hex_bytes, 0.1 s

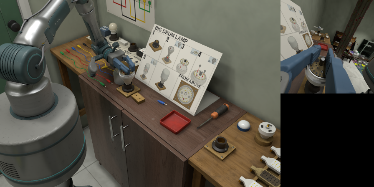R -84 726 1107, 62 10 -78, -78 -1 -62, 20. Base. Camera 863, -2 62 79, 100 4 0

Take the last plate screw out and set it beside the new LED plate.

7FC7F77F8800800800C77800800800
